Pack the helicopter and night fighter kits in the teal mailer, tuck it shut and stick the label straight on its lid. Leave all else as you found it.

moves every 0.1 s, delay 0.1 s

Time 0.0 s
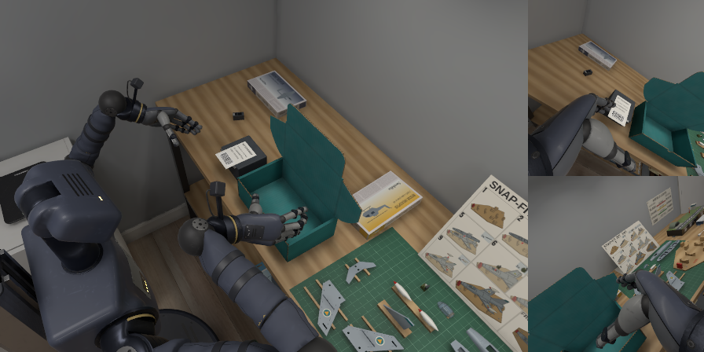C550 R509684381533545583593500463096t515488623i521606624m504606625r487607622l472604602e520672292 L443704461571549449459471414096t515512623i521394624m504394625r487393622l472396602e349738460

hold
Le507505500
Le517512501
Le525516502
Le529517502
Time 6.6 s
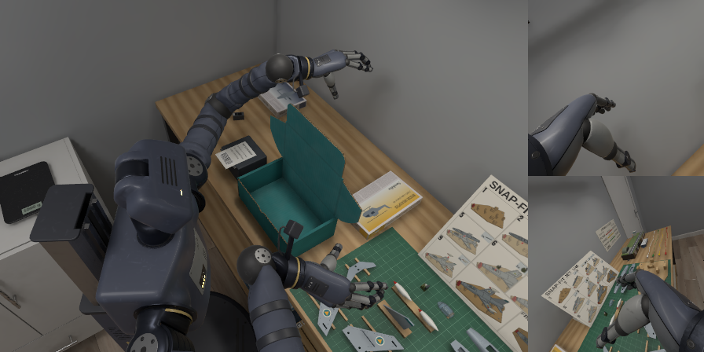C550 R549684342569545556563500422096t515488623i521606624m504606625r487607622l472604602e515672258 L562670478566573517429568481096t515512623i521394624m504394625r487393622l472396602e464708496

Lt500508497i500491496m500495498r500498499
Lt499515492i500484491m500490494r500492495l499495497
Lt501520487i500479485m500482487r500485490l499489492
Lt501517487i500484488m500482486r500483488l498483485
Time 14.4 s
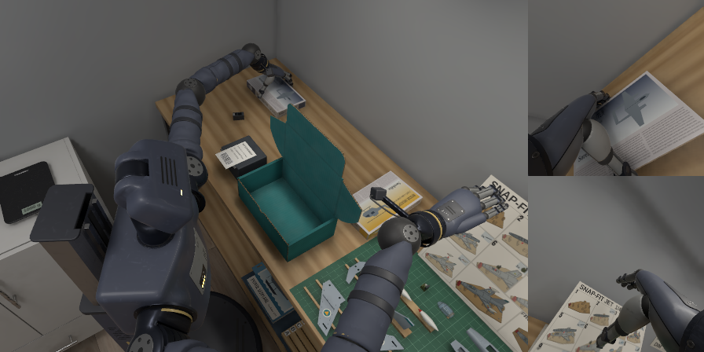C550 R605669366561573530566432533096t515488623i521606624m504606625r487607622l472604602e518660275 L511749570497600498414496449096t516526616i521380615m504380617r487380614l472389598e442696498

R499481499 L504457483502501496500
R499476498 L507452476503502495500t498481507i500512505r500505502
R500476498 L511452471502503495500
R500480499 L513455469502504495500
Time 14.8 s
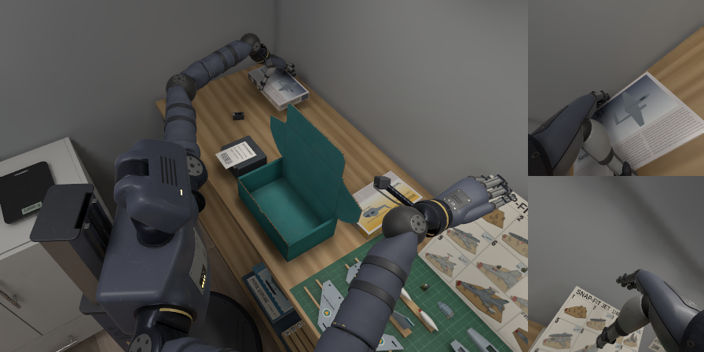C550 R605661366560574530567433533096t515488623i521606624m504606625r487607622l472604602e516656278 L514732563502600501414502450096t516526616i521380615m504380617r487380614l472389598e435690497

R500485500501500499500 L515457467501503496500
R500488500 L515458465501503496500
R500492499501500499500 L515459464501503496500
R500496499500500499500 L515460463501503497500
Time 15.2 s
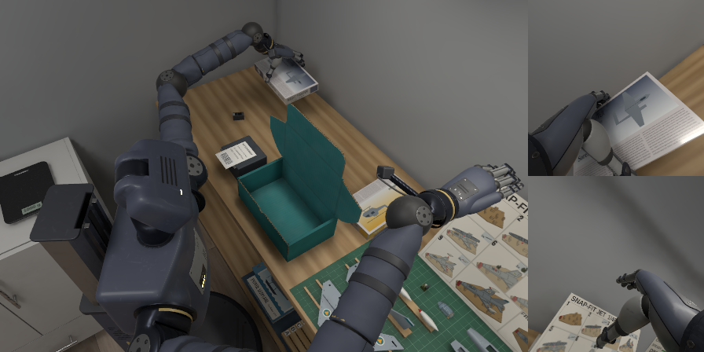C550 R605654367560574530566433533096t515488623i521606624m504606625r487607622l472604602e515653279 L520713549508600504412509454096t515526616i521380615m504380617r487381614l472389597e429685495

L515461462501503497500t499482507i500512505m501507502r501505502
L516462461501504497500
L515462461501503497500
L514463460501503496500
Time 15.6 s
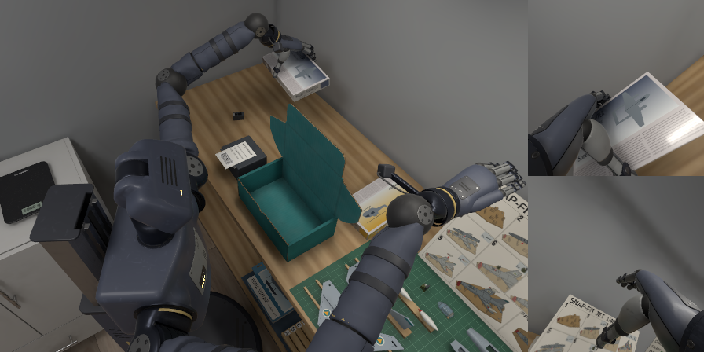C550 R605653366561573530566432533096t515488623i521606624m504606625r487607622l472604602e515653279 L527696532513599506410514459096t515526616i521380615m504381617r488381614l472388597e431684495

L513464459501503496500
L512464458501503495500e512493500
L511465457502503494500
L510464456503503494500
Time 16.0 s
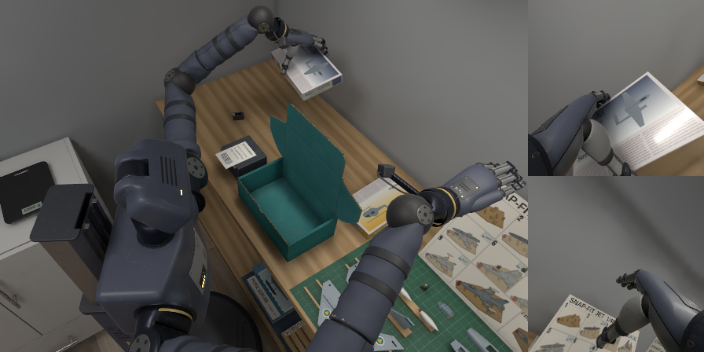C550 R605653366561573530566432533096t515488623i521606624m504606625r487607622l472604602e515653279 L533680515520598507410521463096t515526616i521381615m504381617r488381614l472388597e436683496

L510465455502503493500
L511466455502504493500t500483507m500507502
L511468456502504494500
L511470458502504494500
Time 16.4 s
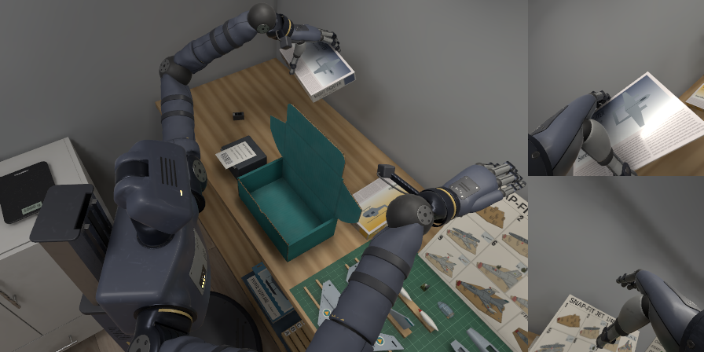C550 R605653366561573530566432533096t515488623i521606624m504606625r487607622l472604602e515653279 L539665495529595510410531468096t515526616i521381615m504381617r488381614l472388597e436670492

L509475465501503495500
L507482475501502497500
L504490487
L501496496500501499500
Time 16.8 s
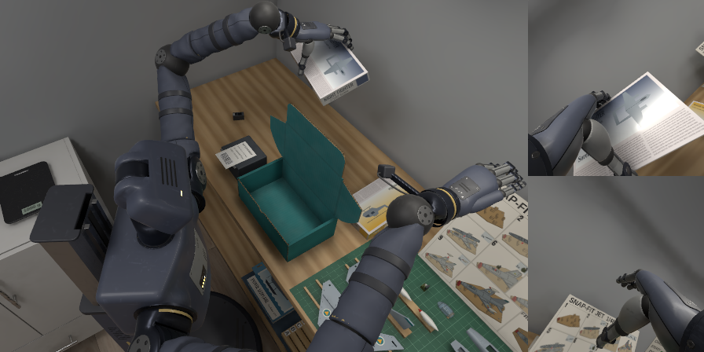C550 R605653366561573530566432533096t515488623i521606624m504606625r487607622l472604602e515653279 L543654480535593512411537473096t516527616i521381615m504381617r488381614l472388597e437658486

hold
Lt498483506r500505502
hold
hold
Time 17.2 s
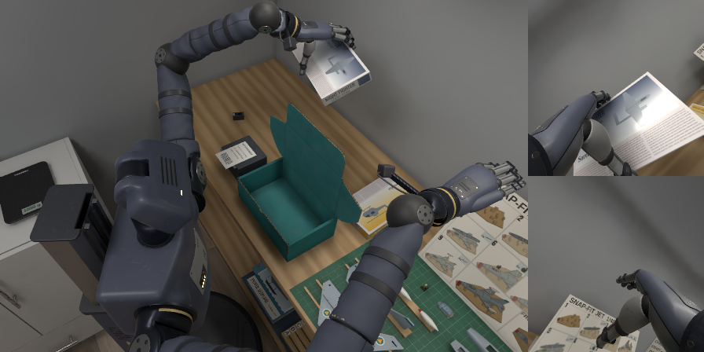C550 R605653367561573530566432533096t515488623i521606624m504606625r487607622l472604602e515653279 L543653479536593511411538474096t516527615i521381615m504381617r488381614l472388597e437657486

hold
R500500499 L500500500
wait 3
B500500502
B500500509
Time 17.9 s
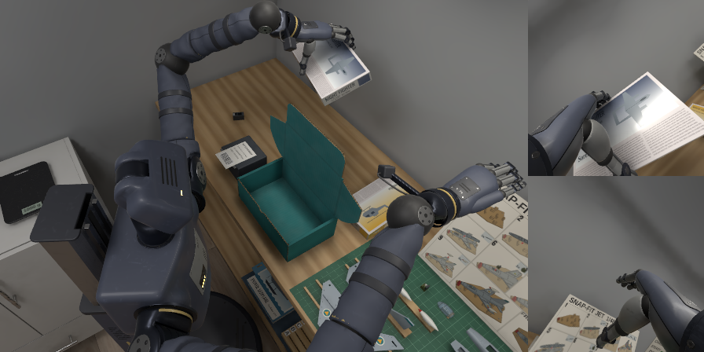C550 R605653366561573530566432533096t515488623i521606624m504606625r487607622l472604602e515653279 L543653479536593511411538474096t516526615i521381615m504381617r488381614l472388597e437658486

B500500520
R499499501 B500500531
R499499502 L498500502t498485506m500507502 B500500541
R499499502 B500500550
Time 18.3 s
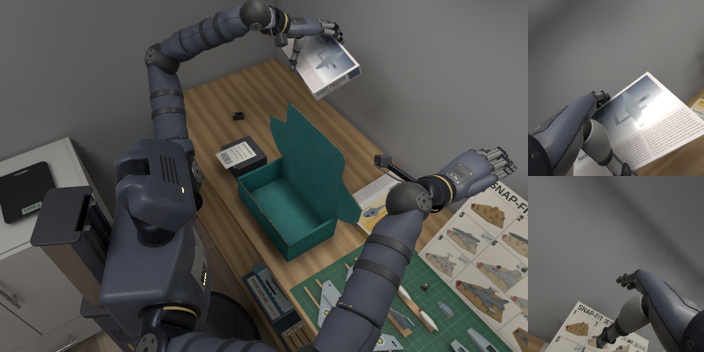C550 R605653378559573535563432537096t515488623i521606624m504606625r487607622l472604602e519653284 L535653486535593514413538468096t516526615i521381615m504381617r488381614l472388597e430657486

B500500557
L499499500 B500500564
L499499500 B500500570
R499500501 B500500574
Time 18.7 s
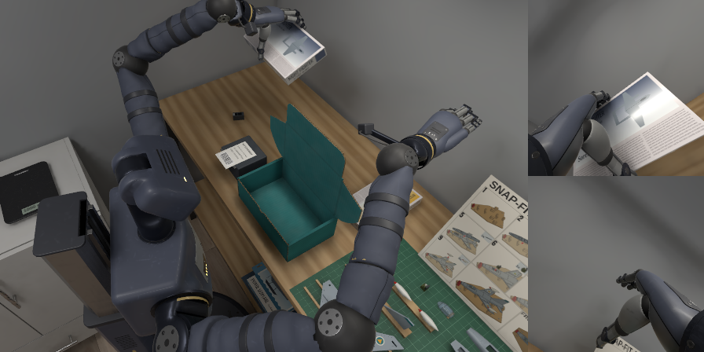C550 R598653410551573545555432548096t515488623i521606624m504606625r487607622l472604602e531653300 L510653503532593520421538452096t515526615i521381615m504381617r487381614l472388597e408658484

B500500577
L499500500 B500500579
B500500579
B500500577
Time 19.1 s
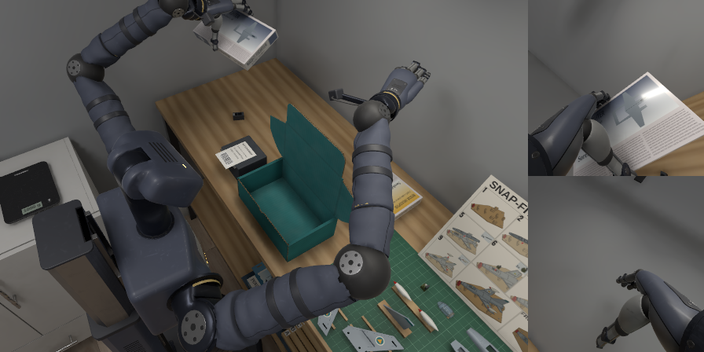C550 R581653448539573555542432560096t515488623i521606624m504606625r487607622l472604602e542653325 L473653518526593527434538435096t515526615i521381615m504381617r487381614l472388597e380658475

B500500574
L500499499 B500500570
B500500565
Lt499486506i499511504r501506503 B500500559
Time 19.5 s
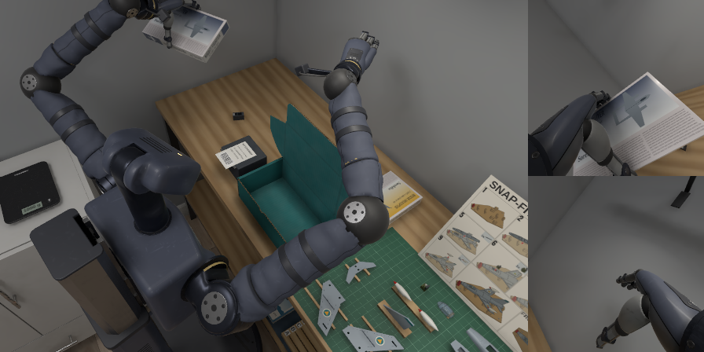C550 R558653479526573563528432568096t515488623i521606624m504606625r487607622l472604602e546653351 L437653523520593532450538422096t515526615i521381615m504381617r487381614l472388597e354658461

L501499499 B500500551
R501499499 B500500542
Re499497498 B500500532
R502500498 L502499499i499510504r500507503 B500500522
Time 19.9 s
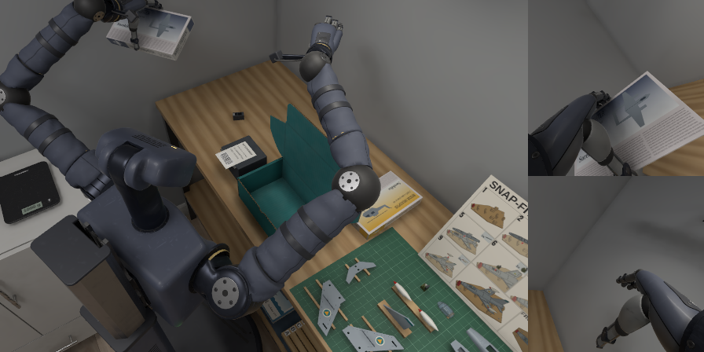C550 R539652496517573566518432571096t515488623i521606624m504606625r487607622l472604602e546653369 L413653522515593535462538415096t516527615i521381615m504381617r488382615l472388597e339658447

B500500511
R502500498 L502500500 B496500503
R502500499 L502500500 B484500500
B469500499
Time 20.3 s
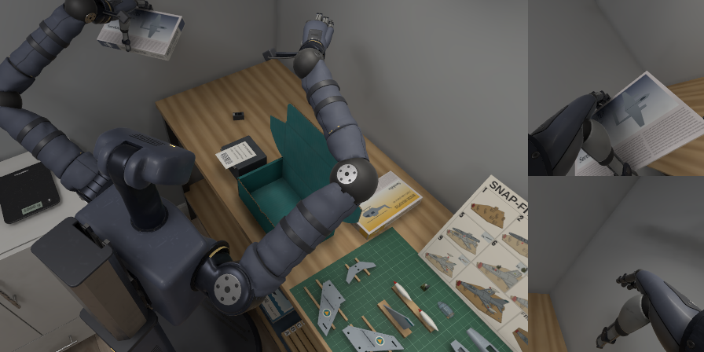C550 R535653498514574566516432572096t515488623i521606624m504606625r487607622l472604602e545653373 L408654521514593535465537414096t516527615i520381615m504382617r487382615l472388597e335658442

B456500499
Lt496486505i500510504m501507502r501506503 B448500500
B448500500
B454500500
